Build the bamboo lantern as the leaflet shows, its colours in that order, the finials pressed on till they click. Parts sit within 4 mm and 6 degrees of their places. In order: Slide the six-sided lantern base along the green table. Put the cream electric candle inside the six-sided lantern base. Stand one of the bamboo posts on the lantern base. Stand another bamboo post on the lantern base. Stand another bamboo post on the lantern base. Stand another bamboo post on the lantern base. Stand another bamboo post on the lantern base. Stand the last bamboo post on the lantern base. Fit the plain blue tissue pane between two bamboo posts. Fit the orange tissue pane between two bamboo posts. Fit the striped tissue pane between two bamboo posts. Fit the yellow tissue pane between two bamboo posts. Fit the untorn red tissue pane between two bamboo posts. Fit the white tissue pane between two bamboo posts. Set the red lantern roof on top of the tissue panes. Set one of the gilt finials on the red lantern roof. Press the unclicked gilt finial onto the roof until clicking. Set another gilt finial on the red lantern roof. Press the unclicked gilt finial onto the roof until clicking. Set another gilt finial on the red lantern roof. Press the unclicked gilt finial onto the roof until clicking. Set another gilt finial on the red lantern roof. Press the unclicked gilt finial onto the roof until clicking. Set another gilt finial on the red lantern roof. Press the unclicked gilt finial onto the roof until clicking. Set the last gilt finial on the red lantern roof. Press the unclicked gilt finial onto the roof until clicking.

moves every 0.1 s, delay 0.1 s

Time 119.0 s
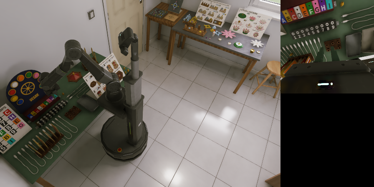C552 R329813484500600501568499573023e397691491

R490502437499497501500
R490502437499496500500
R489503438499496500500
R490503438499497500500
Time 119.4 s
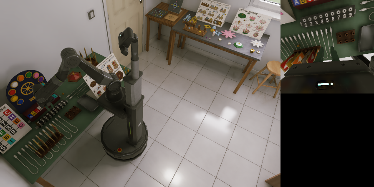C552 R324814456500600501564499577023e394696478

R490502437499497500500
R490502437499497500500
R490503438499497500500
R491503438499496500500
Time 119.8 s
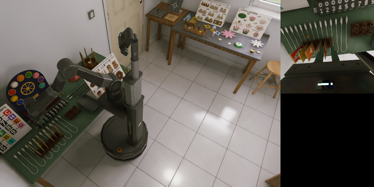C552 R319816424500600501560499580023e389708459

R491505440499496501500
R491508445499497501500
R494517463500497500500
R498523482
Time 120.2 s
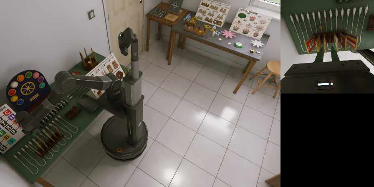C552 R316819402500600501556500583023e386718449

R500515495499499500500
hold
R500499502
hold
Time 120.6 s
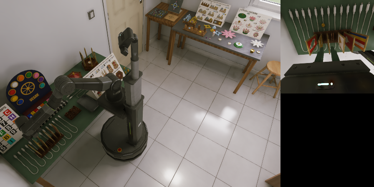C552 R315825399500600500554500584023e385723445

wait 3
R500500502
hold
hold
R501499501
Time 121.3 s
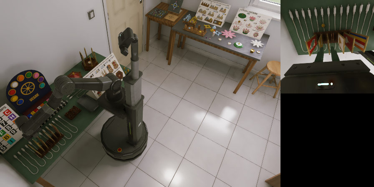C552 R315825400500600500554500584023e384723445

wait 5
R500507501
R500515502
R501518502
R501516501
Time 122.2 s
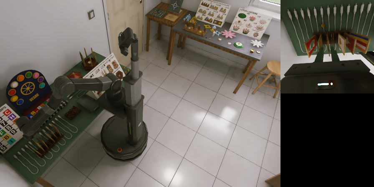C552 R315829400500600500554500584023e383726444

R501510501
hold
hold
R501499501500500500477
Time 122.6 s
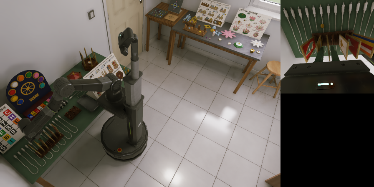C552 R315833400500600500554500584023e382727443

hold
hold
hold
hold
hold
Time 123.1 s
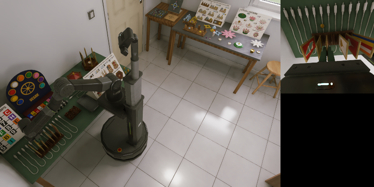C552 R315833400500600500554500584003e382727443

hold
hold
R500485501
R500469501
R501453501
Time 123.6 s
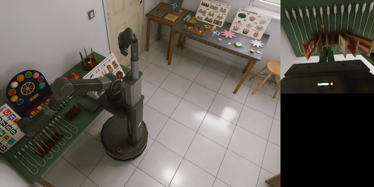C552 R315829400500600500554500584003e383726444

R501443500
R501437500
R501439503
R503449514500498500500
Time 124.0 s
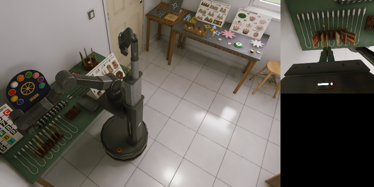C552 R315800400500600500554500584003e389714450

R506462528500497500500
R510478545500496500500
R512490558500496500500
R512496563500496500500
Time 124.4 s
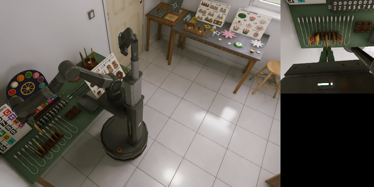C552 R319790419500600500550501587003e396701463

R513497563501496500500
R513497563501496500500
R513496563501496500500
R513496563500497500500
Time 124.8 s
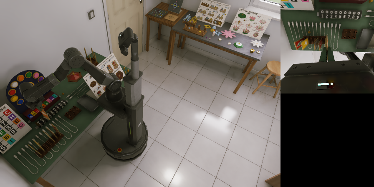C552 R323789443499600500545501590003e401693474

R513496562500497500500
R513496562501496499500
R513496563501496500500
R513497563501496500500
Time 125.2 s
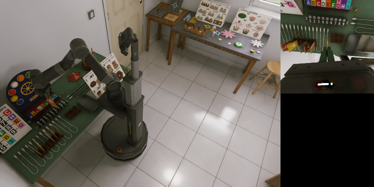C552 R329787474500600499539501592003e410685491

R513497563501496500500
R513496562501496500500
R513496562501496500500
R513496563501496500500
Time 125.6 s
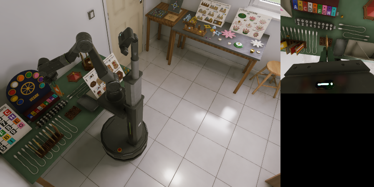C552 R334786499499600500534501594003e415682499

R512496563501497500500
R512496563501497500500
R513497563501496499500
R513497563501496499500
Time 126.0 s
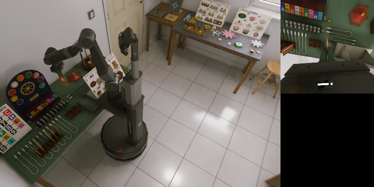C552 R340784530500600500528500596003e419681509

R512496563500496500500
R512496563500496500500
R512497563501496500500
R512497563501496500500
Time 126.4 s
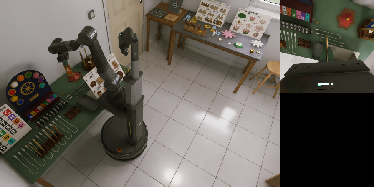C552 R345783558500600499521501598003e417682517

R512496563501496500500
R512496563501497500500
R512496563501497500500
R512496563501496500500
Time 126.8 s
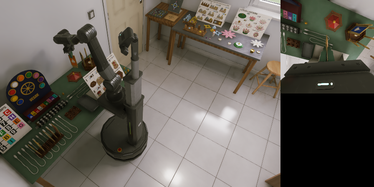C552 R350782582499600499517501599003e414684525

R512497563501496499500
R512497563501496500500
R513496562501496500500
R513496562501496500500
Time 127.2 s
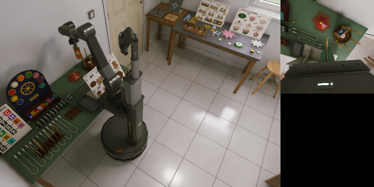C552 R356780614500600499510501600003e408691544

R513497561501496500500
R513497561501497500500
R512496561501497500500
R512496560501496500500
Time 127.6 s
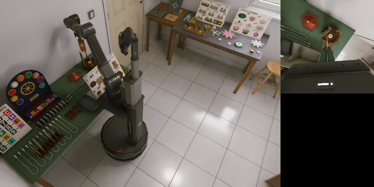C552 R361779642500600500504500600003e404702562

R512498556500496500500
R509505541500497500500
R505511524501498500500
R502507509
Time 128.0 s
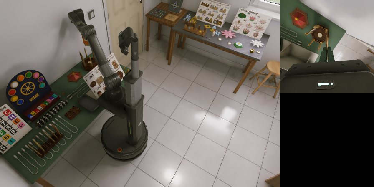C552 R365780660500600499499501600003e402714575

hold
hold
hold
hold
R500500497
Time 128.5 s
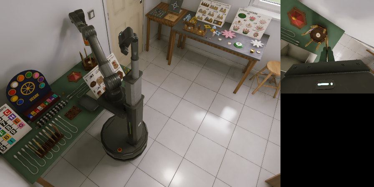C552 R365782662500600500499500600003e402716576

R500499496
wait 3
R500499498
hold
hold
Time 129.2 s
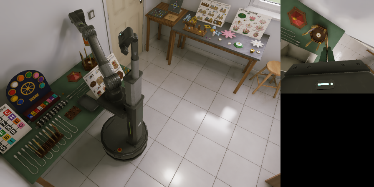C552 R365782661500600500499500600003e402715576

hold
R501513497
R500528496
R500544494
R500554493
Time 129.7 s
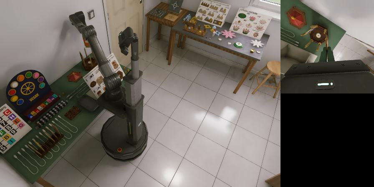C552 R365790660500600500499500600003e401716576

R500556493
R501552493
R501539495
R500525497
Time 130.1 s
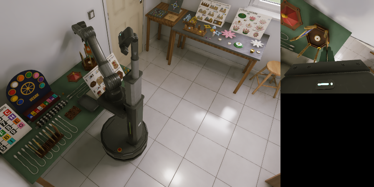C552 R365813658500600500499500600003e399720578

R500517497
R501514498
R500512499
R500512499
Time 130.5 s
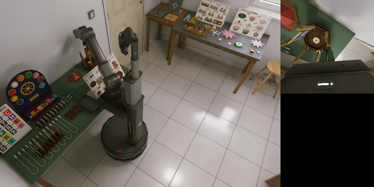C552 R365822657500600500499500600003e398723580

R500507499
hold
hold
hold
R501499498500500500516
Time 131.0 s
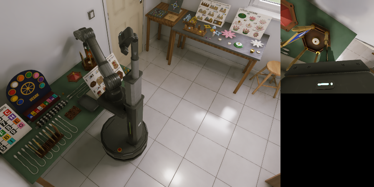C552 R365826657500600500499500600003e397725581

hold
hold
hold
R500499499
hold
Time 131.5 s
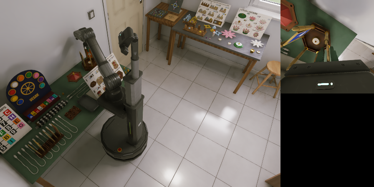C552 R365826657500600500499500600019e397724581

hold
hold
R500485499
R500470497500500500504
R499464485500502500500
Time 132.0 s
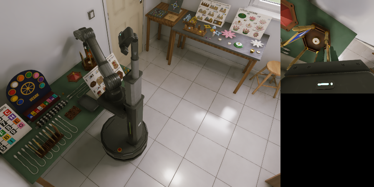C552 R365821657500600500499500600019e398722579

R496468471500503500500
R493480454500504500500
R492493442500504500500
R491499437500504500500
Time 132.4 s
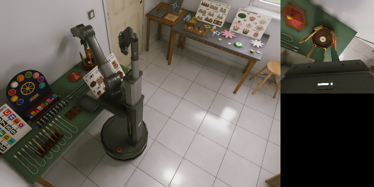C552 R363811646500600500503500600023e400711570

R491500436500504500500
R492500436500504500500
R492499436500504500500
R491499437499505500500
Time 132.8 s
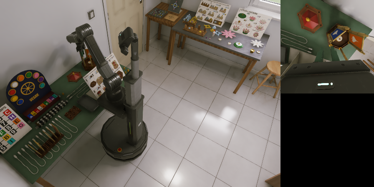C552 R359811618500600501510499600023e401699553

R491500437499505500500
R492500437499504500500
R492500436499504500500
R491500437500504500500
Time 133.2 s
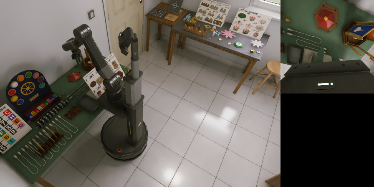C552 R355811586500600500518500598023e403690534

R491500437500504500500
R492499437499504500500
R492499437499504501500
R491500437499504501500
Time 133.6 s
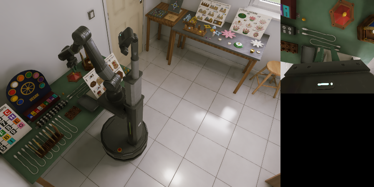C552 R352811561500600501523499597023e405687523

R491500437499504500500
R492500437499504500500
R491500437499504500500
R491500438499504500500
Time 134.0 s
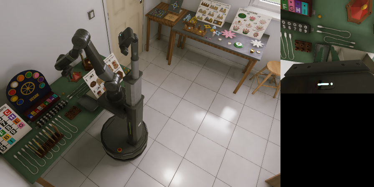C552 R348812533500600501529499596023e407685511

R491499438499504500500
R490499437499504501500
R490500437499504501500
R491500437499505500500
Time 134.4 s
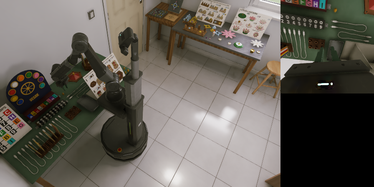C552 R344812502500600501536499593023e407685497

R491500437499505500500
R490500438499504500500
R490500438499504500500
R490500437499504500500
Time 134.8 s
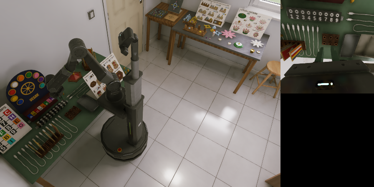C552 R340812477500600501542499591023e405688488

R490500437499504500500
R490499437499504500500
R490501438499504500500
R491511443499504500500
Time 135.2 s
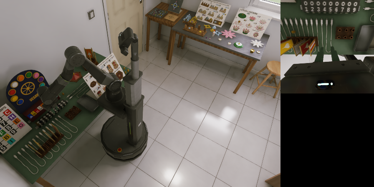C552 R336812449500600501548499588023e402693475

R493521451499505500500
R495527469499504501500
R498527487499503501500
R499517498
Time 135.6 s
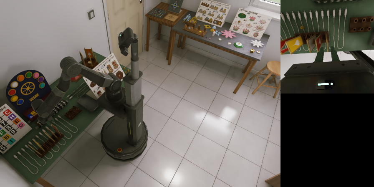C552 R333820428500600501554499584023e396701461

hold
hold
hold
hold
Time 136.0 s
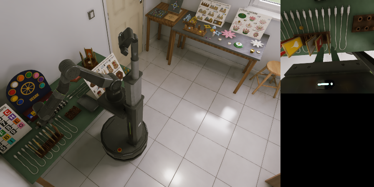C552 R333825427500600500555500584023e394704460

hold
R501500502
R501500503
hold
hold
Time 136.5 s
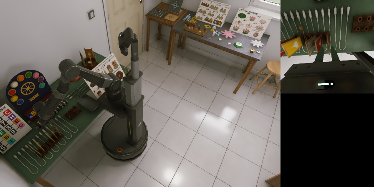C552 R333825428500600500555500584023e394704460

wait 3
R500507500
R500515500
R500518500
R501516501
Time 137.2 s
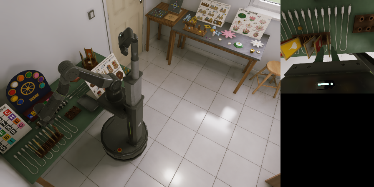C552 R333830427500600500555500584023e392706458

R501510501
hold
hold
R501499501500500500477
hold
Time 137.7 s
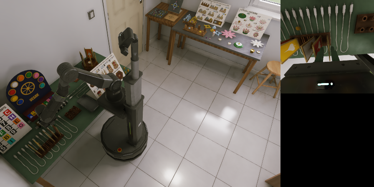C552 R333833428500600500555500584023e391708457

hold
hold
hold
hold
hold
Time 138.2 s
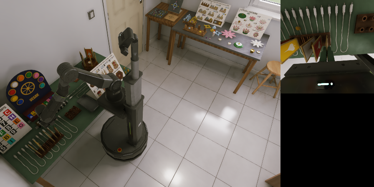C552 R333833428500600500555500584003e391708457

hold
R500485501
R500469501
R501453501
R501442500
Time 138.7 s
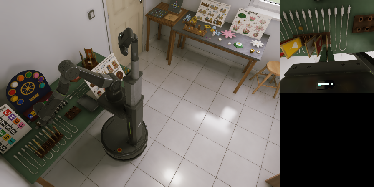C552 R333824428500600500555500584003e394704459

R501437500
R501441503500499500500
R502457515500495500500
R502474531501491499500
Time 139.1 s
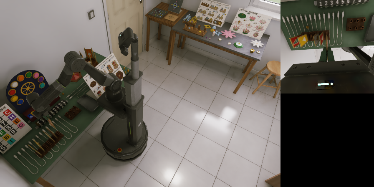C552 R333798429499600500553501585003e403694468

R503487547501489499500
R505493559500488500500
R506495564500488500500
R505495564500487500500
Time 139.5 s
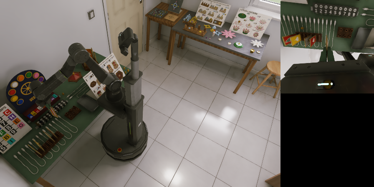C552 R335792451500600500538500593003e409688479

R505495563501487500500
R505495564501487500500
R505495564501487500500
R505495564501487500500
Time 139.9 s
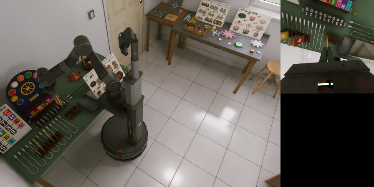C552 R337790482500600499516501599003e415683495

R505495564501487500500
R505495564501487500500
R506495564501487500500
R505495564501488500500
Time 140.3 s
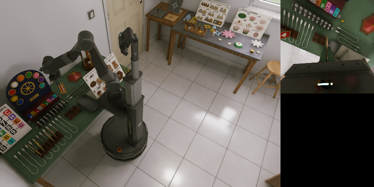C552 R338788507500600499498501600003e417681501

R505495564501488500500
R505495564501487500500
R505495564501487500500
R504495564501487500500
